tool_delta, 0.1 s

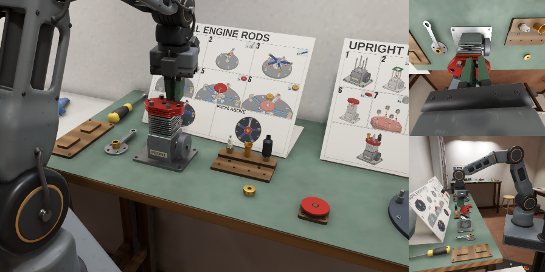R -61 328 802, 0 100 0, 98 0 -21, 9. Base. Camera 488, 1 48 88, 100 -2 0

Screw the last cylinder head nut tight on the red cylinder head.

R499501500500500500515 B500500500
